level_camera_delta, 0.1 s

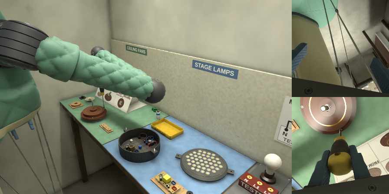R -299 474 1266, -1 100 0, -38 0 93, 31. L -746 687 1054, 48 74 -47, 86 -50 9, 110. Base. Camera 679, -1 41 91, 100 2 0

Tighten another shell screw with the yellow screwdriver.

R500498499500546500491 L500500500500500500500 B500500500
